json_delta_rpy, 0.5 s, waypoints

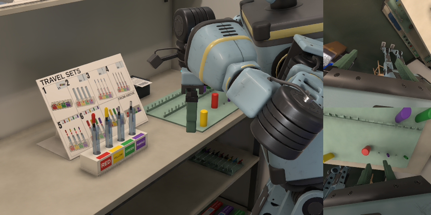R 125 -626 151, 0 1 -100, -23 -97 -1, 34. L 280 324 381, 0 0 -100, 0 -100 0, 110. Base. Camera 298 1267 807, 5 -92 -40, -100 -5 1

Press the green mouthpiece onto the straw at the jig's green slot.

{"right": {"position": {"x": -84.0, "y": -115.9, "z": -68.0}, "rotation": {"roll": -0.3, "pitch": 0.0, "yaw": 0.0}}, "left": {"position": {"x": -0.1, "y": 0.0, "z": 0.5}, "rotation": {"roll": 0.0, "pitch": -0.1, "yaw": 0.0}}}
